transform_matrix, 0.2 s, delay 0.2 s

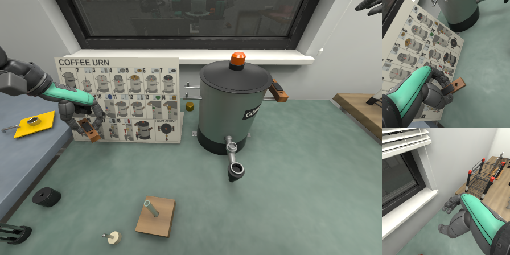R 623 -377 1135, 54 35 -77, 43 -90 -11, 35, tips 15 22 125, 24 71 126, 7 72 125, -10 40 66, -21 39 60. L 477 319 882, -19 16 -97, -73 64 24, 20, tips 15 -29 124, 23 -64 125, 6 -64 125, -10 -42 56, -22 -42 51. Base. Head 2 30. Camera 209 3 1169, 69 3 -72, 3 -100 -1
right matrix: 0.728 0.427 0.537 0.623 0.269 -0.897 0.349 -0.377 0.631 -0.110 -0.768 1.135; gripper: 0.035; thumb: 0.015 0.022 0.125; index: 0.024 0.071 0.126; middle: 0.007 0.072 0.125; ring: -0.010 0.040 0.066; little: -0.021 0.039 0.060
left matrix: -0.658 -0.729 -0.187 0.477 -0.753 0.639 0.158 0.319 0.004 0.245 -0.970 0.882; gripper: 0.020; thumb: 0.015 -0.029 0.124; index: 0.023 -0.064 0.125; middle: 0.006 -0.064 0.125; ring: -0.010 -0.042 0.056; little: -0.022 -0.042 0.051
base: 0.000 0.000 0.000
head: 0.036 0.531

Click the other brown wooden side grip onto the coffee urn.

right matrix: 0.728 0.427 0.536 0.623 0.269 -0.897 0.350 -0.377 0.631 -0.110 -0.768 1.135; ring: -0.010 0.041 0.066
left matrix: -0.384 -0.895 -0.227 0.494 -0.923 0.374 0.086 0.282 0.008 0.243 -0.970 0.913; gripper: 0.005; thumb: 0.016 -0.041 0.120; index: 0.022 -0.058 0.123; middle: 0.006 -0.058 0.123; ring: -0.011 -0.042 0.056; little: -0.021 -0.041 0.052
